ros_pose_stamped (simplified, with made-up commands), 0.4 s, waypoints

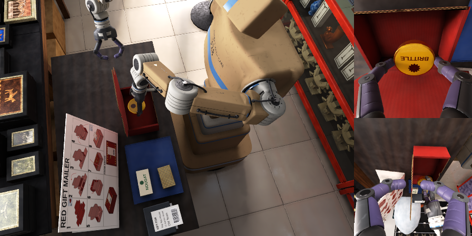R 526 -168 226, 0 47 -88, -100 0 0, 24, tips 0 -20 130, 0 20 130. L 459 22 120, 17 0 -98, 0 100 0, 73, tips 0 48 146, 0 -42 147. Base. Camera 445 562 1191, -13 -37 -92, -97 23 4
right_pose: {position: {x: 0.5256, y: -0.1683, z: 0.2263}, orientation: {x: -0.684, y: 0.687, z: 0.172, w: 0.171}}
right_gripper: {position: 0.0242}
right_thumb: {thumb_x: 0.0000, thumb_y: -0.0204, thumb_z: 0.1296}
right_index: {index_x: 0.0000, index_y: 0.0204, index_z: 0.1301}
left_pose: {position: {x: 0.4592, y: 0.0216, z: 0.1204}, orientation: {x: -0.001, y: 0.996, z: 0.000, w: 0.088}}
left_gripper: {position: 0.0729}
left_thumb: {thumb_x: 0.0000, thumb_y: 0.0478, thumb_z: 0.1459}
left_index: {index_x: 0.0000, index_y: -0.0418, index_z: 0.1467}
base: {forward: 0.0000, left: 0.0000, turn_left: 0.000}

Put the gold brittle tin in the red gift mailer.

right_pose: {position: {x: 0.5257, y: -0.1681, z: 0.2263}, orientation: {x: -0.685, y: 0.688, z: 0.172, w: 0.171}}
right_gripper: {position: 0.0248}
right_thumb: {thumb_x: 0.0000, thumb_y: -0.0209, thumb_z: 0.1305}
right_index: {index_x: 0.0000, index_y: 0.0207, index_z: 0.1301}
left_pose: {position: {x: 0.4587, y: 0.0221, z: 0.0776}, orientation: {x: 0.000, y: 0.996, z: 0.000, w: 0.088}}
left_gripper: {position: 0.0586}
left_thumb: {thumb_x: 0.0000, thumb_y: 0.0358, thumb_z: 0.1452}
left_index: {index_x: 0.0000, index_y: -0.0248, index_z: 0.1447}
base: {forward: 0.0000, left: 0.0001, turn_left: 0.000}
